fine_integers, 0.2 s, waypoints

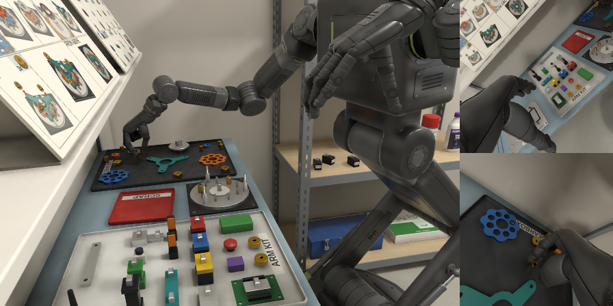R 537 -434 778, 1 0 -100, 94 -34 1, 5, tips 16 36 125, 24 54 125, 6 57 126, -10 41 58, -21 40 53. L 303 262 1053, -1 0 -100, -91 41 1, 96, tips 15 12 123, 21 -106 124, 4 -106 125, -13 -107 122, -28 -104 102. Base. Camera 648 648 1185, -34 -86 -38, -92 38 -4
53750,-43357,77806,25683,18014,103,517,1573,3559,12451,2360,5444,12546,609,5707,12556,-964,4097,5773,-2123,3990,5264,30252,26156,105269,17073,-26316,-94,9600,1502,1198,12309,2110,-10566,12424,400,-10619,12530,-1255,-10690,12154,-2815,-10436,10222,0,0,0

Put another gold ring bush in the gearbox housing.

49359,-34877,80102,25744,18042,-28,0,1473,4558,12051,2259,5043,12346,593,5201,12318,-972,4126,5711,-2083,3995,5239,30248,26160,105263,17142,-26293,-84,9600,1501,1198,12309,2111,-10566,12424,400,-10619,12530,-1256,-10690,12154,-2816,-10436,10223,-8,32,1
